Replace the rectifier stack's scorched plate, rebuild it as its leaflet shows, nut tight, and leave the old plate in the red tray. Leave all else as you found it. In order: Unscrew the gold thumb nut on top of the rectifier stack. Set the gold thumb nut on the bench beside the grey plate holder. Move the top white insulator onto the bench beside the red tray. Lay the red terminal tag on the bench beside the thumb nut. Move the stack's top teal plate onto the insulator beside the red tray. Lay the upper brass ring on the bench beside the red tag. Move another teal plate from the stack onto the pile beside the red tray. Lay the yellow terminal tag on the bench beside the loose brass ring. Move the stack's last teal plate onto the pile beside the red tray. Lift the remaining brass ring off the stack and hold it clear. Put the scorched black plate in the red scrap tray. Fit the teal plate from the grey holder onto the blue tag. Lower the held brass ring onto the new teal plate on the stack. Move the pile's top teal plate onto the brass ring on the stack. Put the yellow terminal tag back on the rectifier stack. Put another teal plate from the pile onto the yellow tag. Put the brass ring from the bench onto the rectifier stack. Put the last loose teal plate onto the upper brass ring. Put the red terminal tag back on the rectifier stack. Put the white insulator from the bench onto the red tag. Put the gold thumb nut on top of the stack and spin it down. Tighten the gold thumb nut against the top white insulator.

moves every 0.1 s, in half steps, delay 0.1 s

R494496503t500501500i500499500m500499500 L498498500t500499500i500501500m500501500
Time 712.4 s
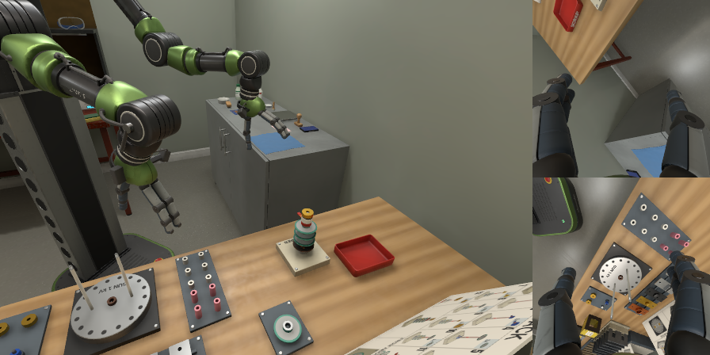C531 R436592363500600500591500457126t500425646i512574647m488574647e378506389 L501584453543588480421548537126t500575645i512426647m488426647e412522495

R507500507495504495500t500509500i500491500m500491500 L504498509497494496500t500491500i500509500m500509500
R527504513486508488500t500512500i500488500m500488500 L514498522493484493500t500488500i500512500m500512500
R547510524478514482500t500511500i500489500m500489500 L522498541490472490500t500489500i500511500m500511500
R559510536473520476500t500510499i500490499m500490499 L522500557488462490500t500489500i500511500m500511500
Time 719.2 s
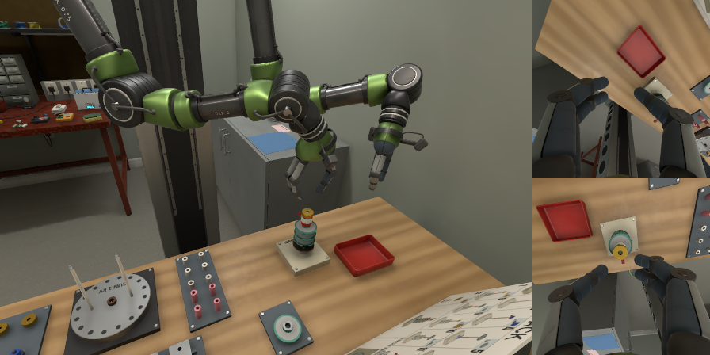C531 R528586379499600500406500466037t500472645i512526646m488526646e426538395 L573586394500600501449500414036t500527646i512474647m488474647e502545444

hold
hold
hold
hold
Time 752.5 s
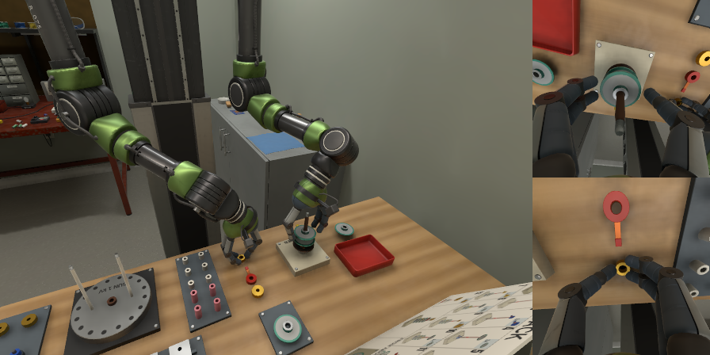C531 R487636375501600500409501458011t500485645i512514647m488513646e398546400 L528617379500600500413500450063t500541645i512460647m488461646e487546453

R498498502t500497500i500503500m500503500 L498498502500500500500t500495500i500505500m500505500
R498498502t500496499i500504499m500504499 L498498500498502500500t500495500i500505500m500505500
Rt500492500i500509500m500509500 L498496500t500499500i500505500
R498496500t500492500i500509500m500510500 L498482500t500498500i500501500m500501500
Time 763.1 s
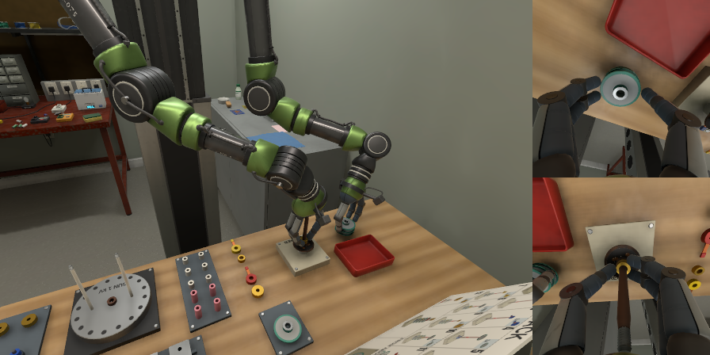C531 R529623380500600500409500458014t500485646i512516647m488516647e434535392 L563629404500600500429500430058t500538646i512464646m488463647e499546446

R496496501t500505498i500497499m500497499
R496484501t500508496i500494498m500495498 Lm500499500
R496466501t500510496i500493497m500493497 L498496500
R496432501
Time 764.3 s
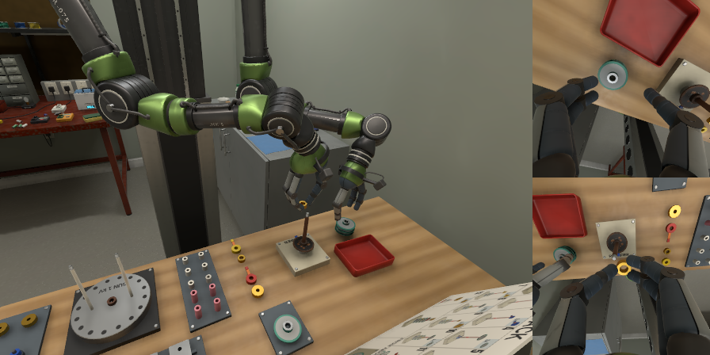C531 R523592379501600500409500458011t500487645i512515647m488515647e425539394 L559614401502600498427500432064t500541646i512460646m488460647e493546447

R375498472 L412400453488518492500
R369500471 L405412448486518492500
R367502471 L400428443484520493500
R369502473 L396454440484522493500
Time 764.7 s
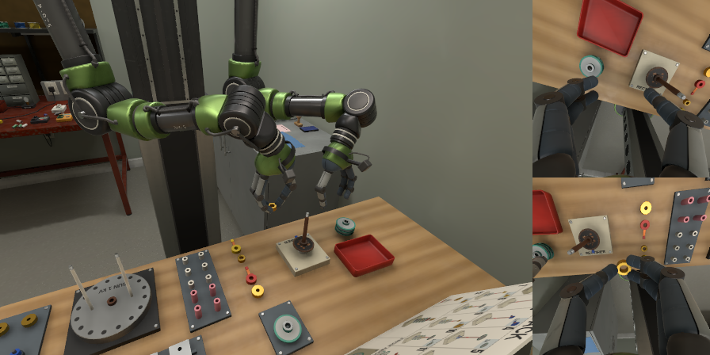C531 R503592374501600500409501458011t500487645i512516647m488515647e409544396 L545598392506599491420499440064t500541646i512460646m488460647e483546453

R375502474 L398482441484522493500
R396502478 L416520452487518494500
R424500485 L439558466489512498500
R456500492 L464592482494508499500
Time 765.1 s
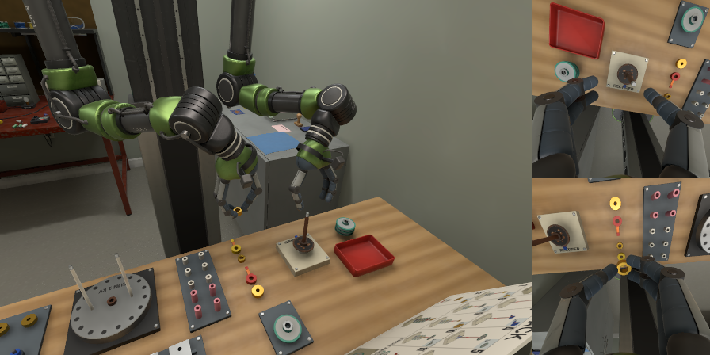C531 R484592370501600500409501458011t500487645i512516647m488515647e393546402 L530596383509598483414499449064t500541646i512460646m488460647e478545460

Rt500508497i500492497 L482616491
L494628499
L498626500
L498604502
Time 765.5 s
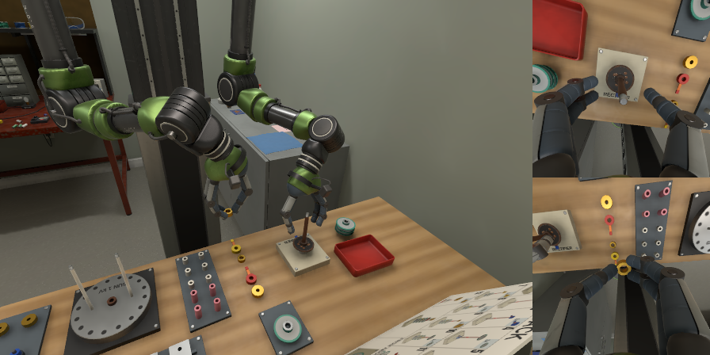C531 R481592369500600500409500458011t500487645i512515647m488515647e390547403 L527615381508598481413498451064t500541646i512460646m488460647e478545461

L496576503
L496544503
hold
L498506502
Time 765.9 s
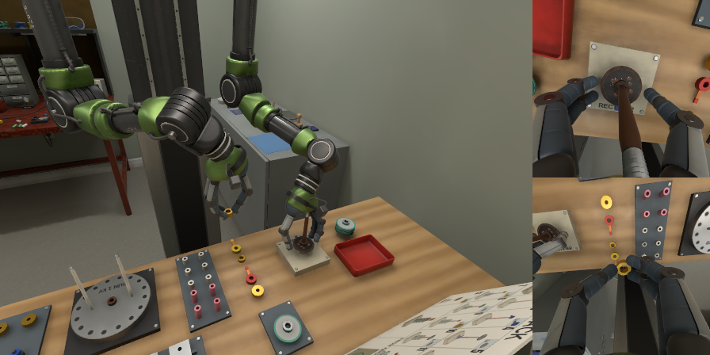C531 R481592369500600500409500458011t500487645i512515647m488515647e390547403 L527627381509598480413498451064t500541646i512460646m488460647e480545459

hold
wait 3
L498498502498498500500t500495500i500505500m500505500
L498498502498496500500
Lt500495500i500505500m500505500
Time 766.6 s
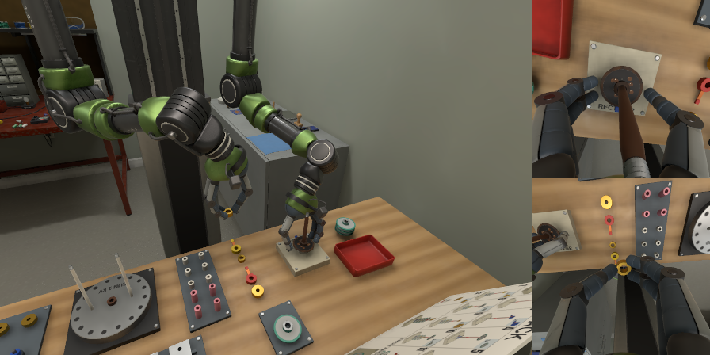C531 R481592369500600500409500458011t500487645i512515647m488515647e390547403 L527628381509598480413498451063t500541646i512461646m488461647e480545459

L498498500500500500500t500498500i500501500m500501500
Lt500495499i500504500m500504499
L500496500t500494499i500505500
L500484502t500494499m500505500
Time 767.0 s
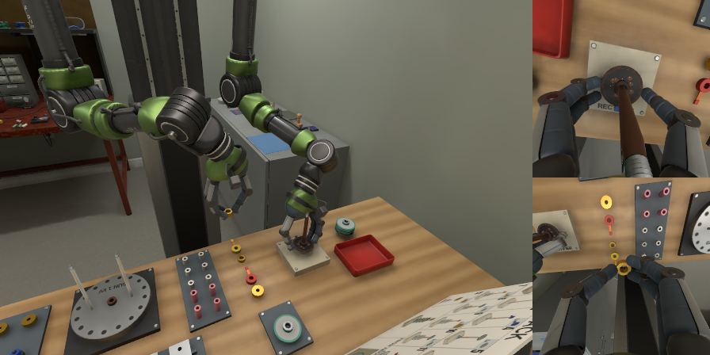C531 R481592369500600500409500458011t500487645i512515647m488515647e390547403 L527628381508598480413497450055t500536646i512464646m488465647e480545459

L498466502t500495499i500506499m500504500
L498432502i500507499
L498404502i500505500m500501500
L498382502t500497500i500504500
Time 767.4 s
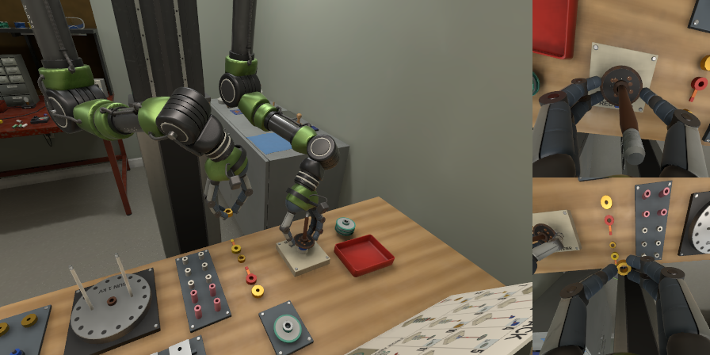C531 R481592369500600500409500458011t500487645i512515647m488515647e390547403 L527623381508598480413497450051t500534645i512465647m488469646e479545460

L498372502t500498500m500499500
L502376502500502500500i500503499
L510390500502502500500t500498500m500498500
L536420499504504501500t500499500m500499500
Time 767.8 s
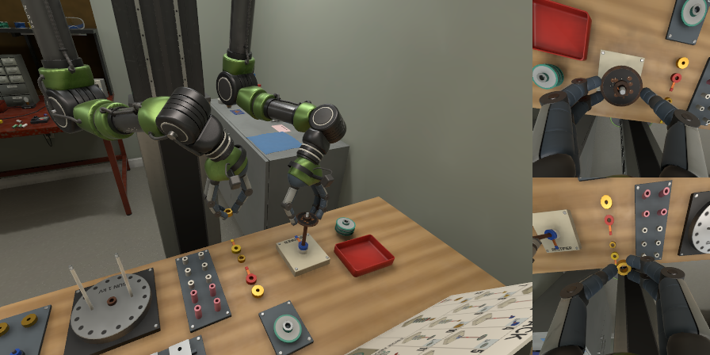C531 R481592369500600500409500458011t500487645i512515647m488515647e390547403 L527603381509598480413497451051t500535645i512465647m488468646e477545462

L562454497509508504500
L588496494513510506500t500497500i500505500m500501500
L602532492515512505500t500496500m500502500
L603562494515512505500t500495499i500505499
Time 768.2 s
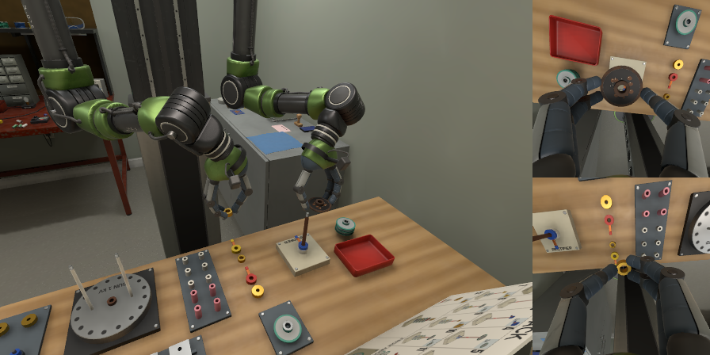C531 R481592369500600500409500458011t500487645i512515647m488515647e390547403 L536594381506598483411498454052t500535646i512465647m488468646e483546455

Rt500507498i500491497m500492497 L599582494515512503500i500505499
L593592495513510504500t500497499i500504499
L591594496513510504500t500498500m500499500
L589592496513510504500t500499500
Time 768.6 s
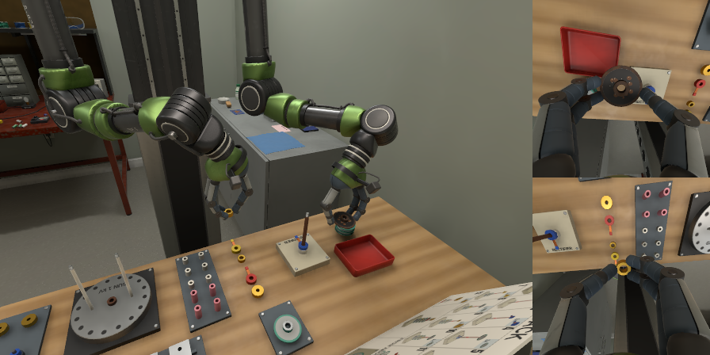C531 R481592369500600500409500458012t500486646i512515647m488515646e390547403 L552606379502600491409499460051t500534645i512465647m488469646e498546443

L582588495513510502500i500503500
L567572498510508500500
L547552500508506501500t500498500i500504500
L525528502504504499500t500497500i500505499m500501500
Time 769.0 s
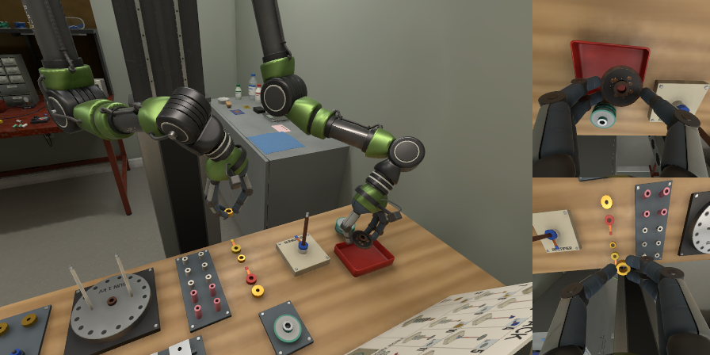C531 R481592369500600500409500458012t500486646i512514647m488514646e390547403 L566621379500600498407499464052t500535645i512465647m488468646e514542433

hold
hold
L498498500i500504500
L498498500t500498500i500503500m500499500
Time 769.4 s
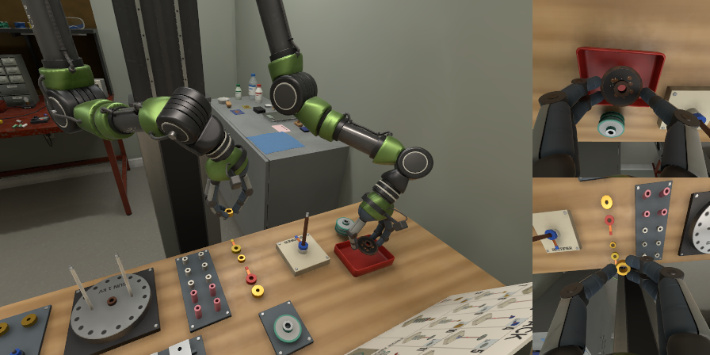C531 R481592369500600500409500458012t500486646i512514647m488514646e389547403 L570625379500600500406500466051t500535646i512465646m488469646e518541430

hold
hold
L500508500t500499500
L502520500i500503500
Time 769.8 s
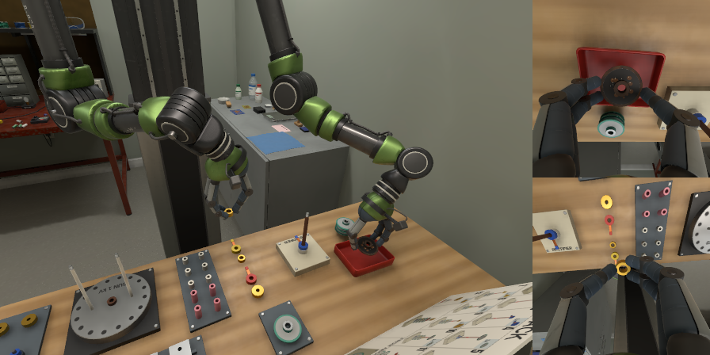C531 R481592369500600500409500458012t500486646i512514647m488514646e390547403 L570625378500600500406500466052t500535646i512465647m488468646e518540430

L502534500
L502544500
L500544500t500498499
L498536502
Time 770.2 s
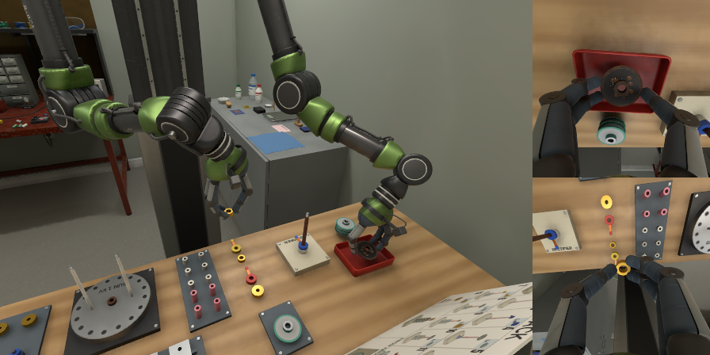C531 R481592369500600500409500458012t500486646i512514647m488514646e390547403 L570630378500600500406500466052t500535646i512465647m488468646e521539428

L498522502
L496510503t500497500i500504499
Li500505499m500501500
Lt500496500
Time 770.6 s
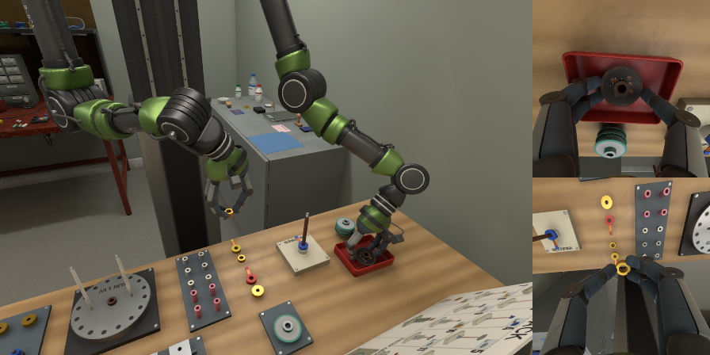C531 R481592369500600500409500458012t500486646i512514647m488514646e390547403 L570635378500600500406500466052t500535645i512465647m488468646e523538427

hold
Lt500497500
Lt500499500i500502500
Lt500501500i500501500
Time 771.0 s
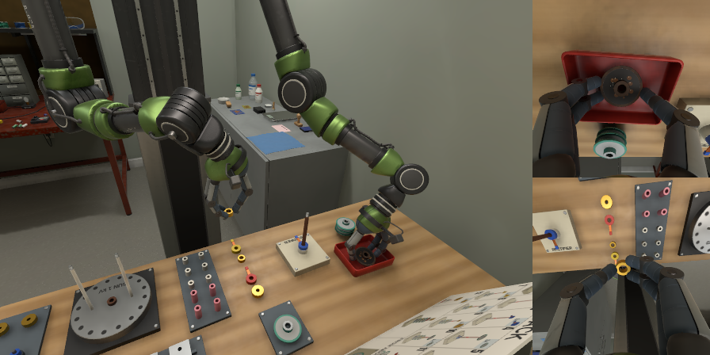C531 R481592369500600500409500458012t500486646i512514647m488514646e390547403 L570635378500600500406500466051t500535646i512465647m488468646e523538427

Rt500509497i500493497m500494498 L498496500t500502500i500498500m500498500
Lt500503500i500497500m500496500
L498486500t500504500i500496500m500495500
L498470500t500504500m500493500
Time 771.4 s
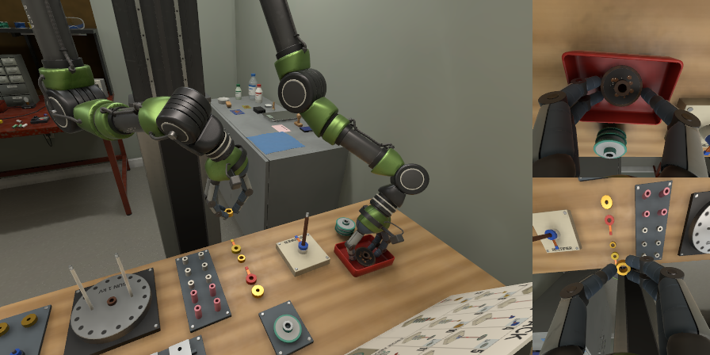C531 R481592369500600500409500458011t500486646i512514646m488514646e390547403 L570635378500600500406500466054t500537646i512464647m488467646e523538427

L491456496500498500500
L477444484500496500500
L457450465500490500500
L433464443500482500500
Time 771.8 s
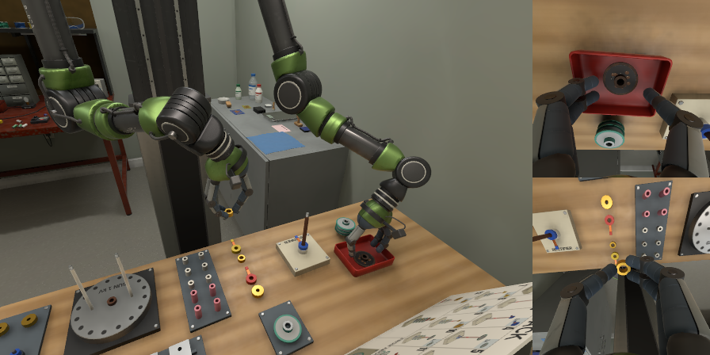C531 R481592369500600500409500458011t500486646i512515646m488514646e390547403 L570629377500600500406500465062t500540646i512461647m488461646e520540429

L413480426500476500500
L399492415500472500500
L394494409500470500500
L391496406498470502500
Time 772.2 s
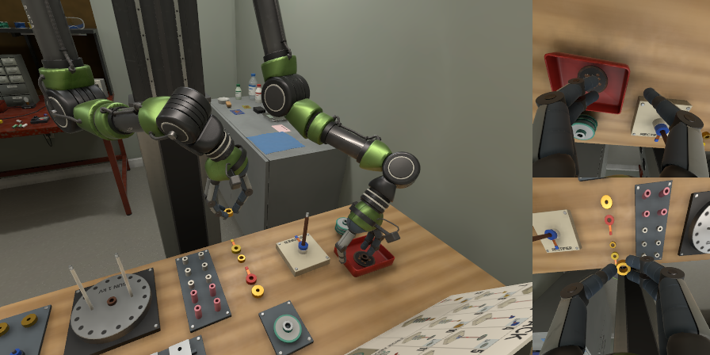C531 R481592369500600500409500458011t500486646i512515646m488514646e390547403 L558625367501600500411501454063t500541646i512461647m488461646e512542430

L391496406498470502500
L391496406498470500500
L391496404498468500500
L389496404498468500500
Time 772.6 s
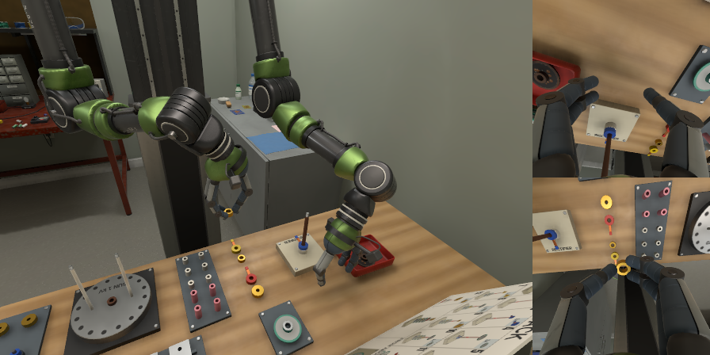C531 R481592369500600500409500458011t500486646i512515646m488514646e390547403 L540624351500600501420501440063t500541646i512461647m488461646e506543428

L391496406498468500500
L394496407498470500500
L406494417498474500500
L425496436498480500500
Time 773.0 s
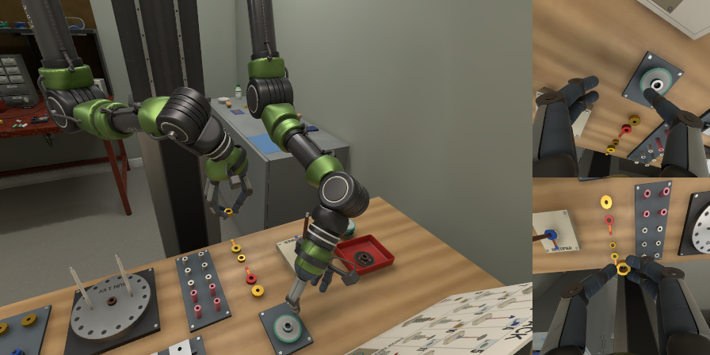C531 R481592369500600500409500458011t500486646i512515646m488514646e390547403 L523624335500600501432501427063t500541646i512461647m488461646e502542424

L450496460498486500500
L472498481
L489498494
hold
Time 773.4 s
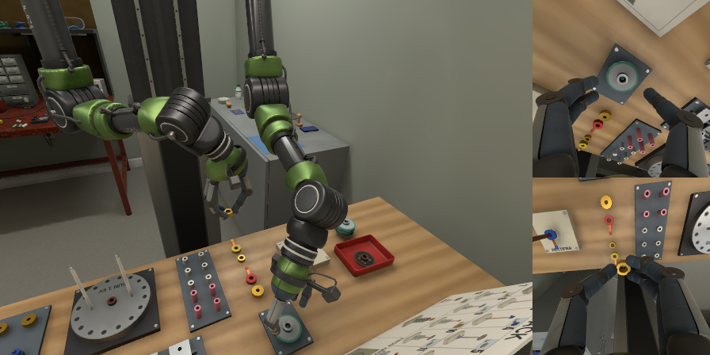C531 R481592369500600500409500458011t500486646i512515646m488514646e390547403 L513624327500600501439501421063t500541646i512461647m488461646e499542420

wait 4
L500500502
hold
hold
hold
L502508500
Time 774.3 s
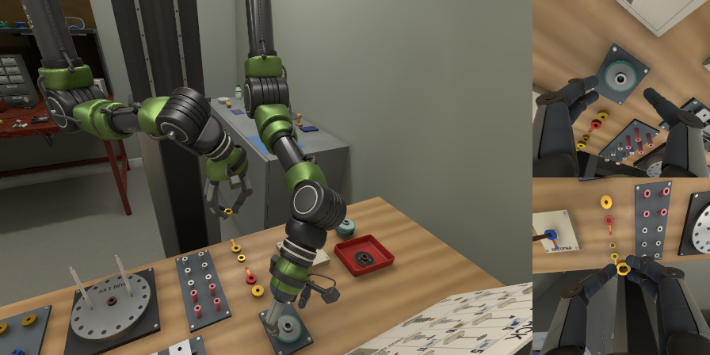C531 R481592369500600500409500458011t500486646i512515646m488514646e390547403 L513624327500600500440500420063t500541646i512461647m488461646e500541419

L504518499
L506536499
L504548499
L502548502
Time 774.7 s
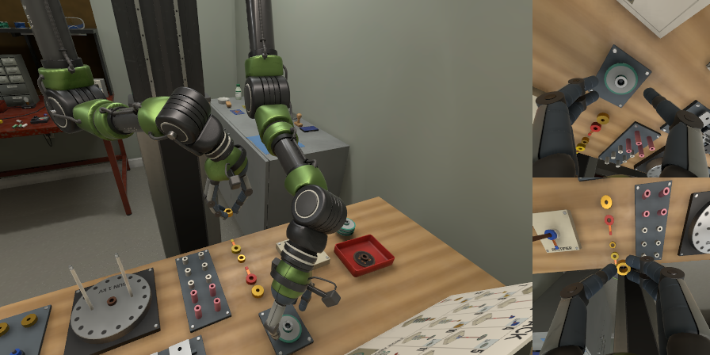C531 R481592369500600500409500458011t500486646i512515646m488514646e390547403 L514627326500600500440500420063t500541646i512461647m488461646e500541418

L500540502
L500524502
hold
hold
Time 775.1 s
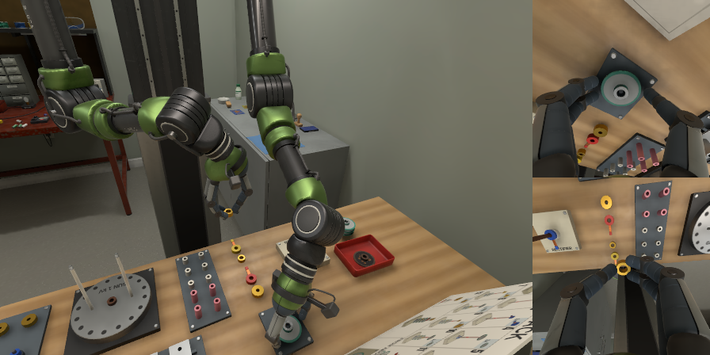C531 R481592369500600500409500458011t500486646i512515646m488514646e390547403 L514634326500600500439500420063t500541646i512461647m488461646e501539414

hold
hold
L498498500500498500500t500495500i500505500m500505500
hold
Lt500495500
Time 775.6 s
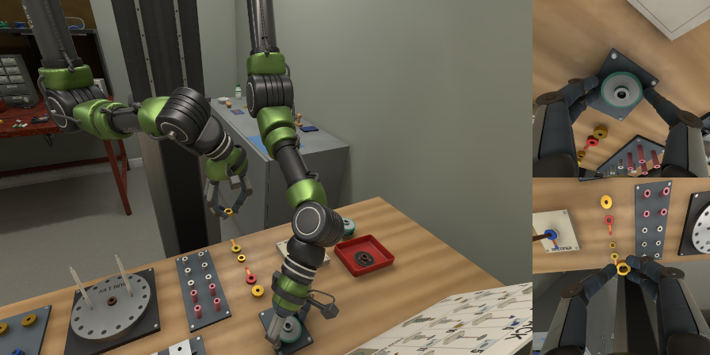C531 R481592369500600500409500458011t500486646i512515646m488514646e389547403 L514634326500600500440500420062t500540646i512461647m488461646e502539414

L498498500498502500500t500495500i500505500m500505500
Lt500495500i500505500m500505500
L500496502t500500499i500501500
L500482502t500497499i500502499m500501500
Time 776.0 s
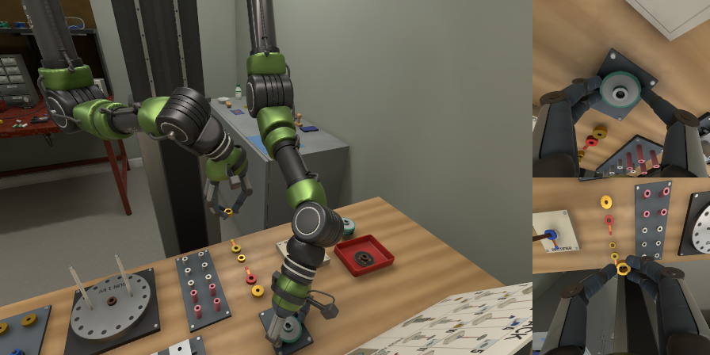C531 R481592369500600500409500458011t500486646i512515646m488514646e390547403 L514634326500600500440500420053t500535646i512466647m488466647e502539414

L501464504t500493499i500504499m500503500
L503440516500504500500
L506420535502506500500m500504499
L513408561502512500500i500505499
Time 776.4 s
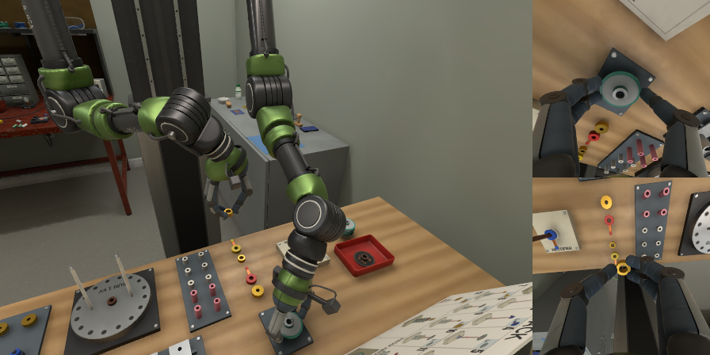C531 R481592369500600500409500458011t500486646i512515646m488514646e390547403 L514630326500600499439499421052t500534645i512466647m488466647e501541417

L519404582500516500500t500495499m500505499
L524406597500520500500
L525406603500522500500
L525406605502522500500
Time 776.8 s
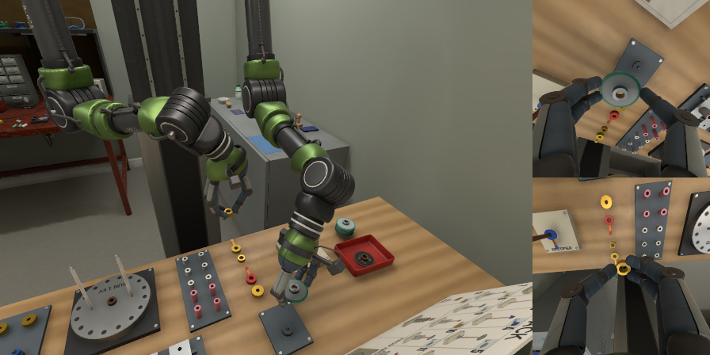C531 R481592369500600500409500458011t500486646i512515646m488514646e389547403 L517615338500600499433499426051t500534646i512466646m488466647e498545431

L525406605502524500500
L526416611502524500500
L530432619502526500500
L531460625502526500500
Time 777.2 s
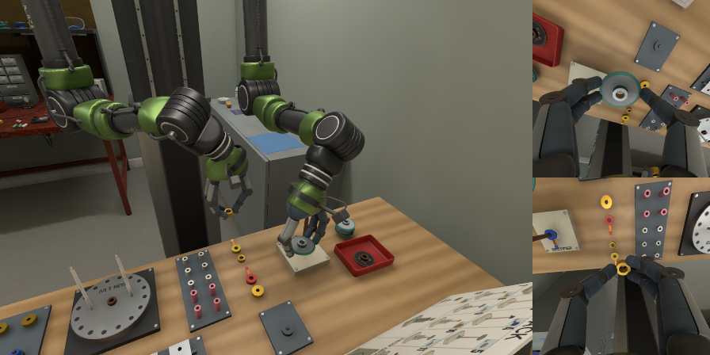C531 R481592369500600500409500458011t500486646i512515646m488514646e390547403 L522600354500600499424499435051t500534645i512466646m488466647e494546443

L529484625502528500500
L523502604502524500500
L518508578502518500500
L510506545
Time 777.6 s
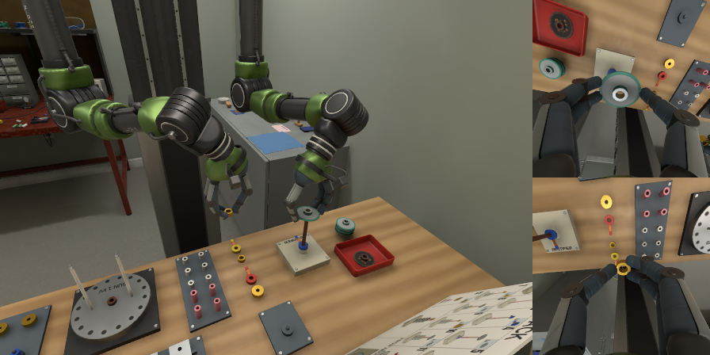C531 R481592369500600500409500458011t500486646i512515646m488514646e390547403 L527595374500600499415500447051t500534645i512466646m488466647e488546451

hold
L499500508500502500500
L499500504
hold
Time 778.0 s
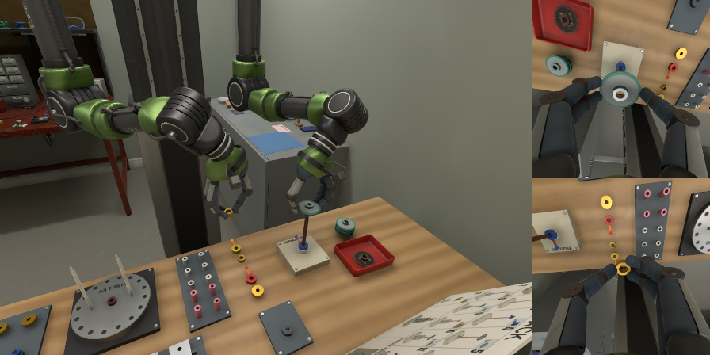C531 R481592369500600500409500458011t500486646i512515646m488514646e390547403 L528596379500600500413500450051t500534645i512466646m488466647e487546453

hold
L498508502t500495499m500504499
L498518500t500496499
L498524500i500504500m500503500
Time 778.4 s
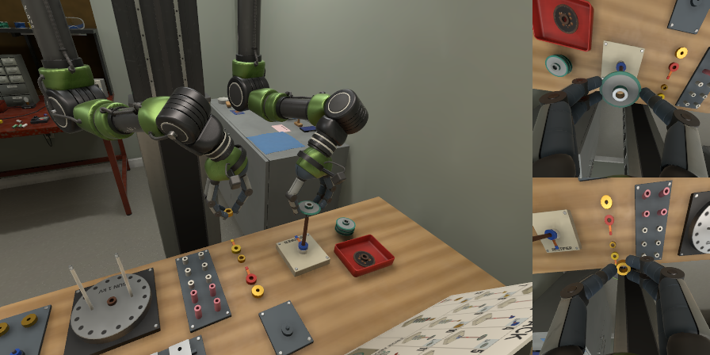C531 R481592369500600500409500458011t500486646i512515646m488514646e390547403 L528597379500600500413500451051t500534645i512466646m488466646e487546453

L498528500
L498528500i500503500
L498530502t500496500
L498540502
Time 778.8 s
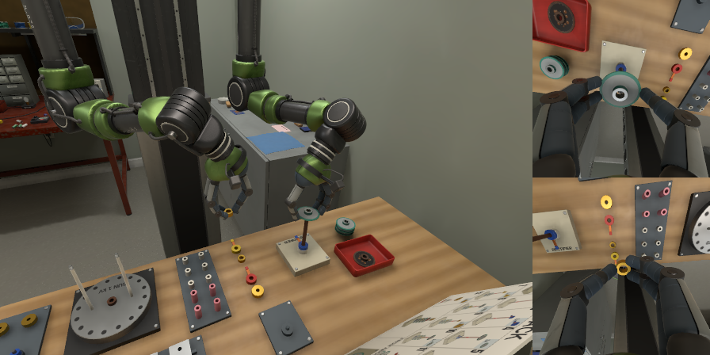C531 R481592369500600500409500458011t500486646i512515646m488514646e390547403 L528602379500600500413500451052t500535645i512466647m488466647e486546453

L498556502t500497500m500503499
L498570500
L498576500
L498570502498500498500
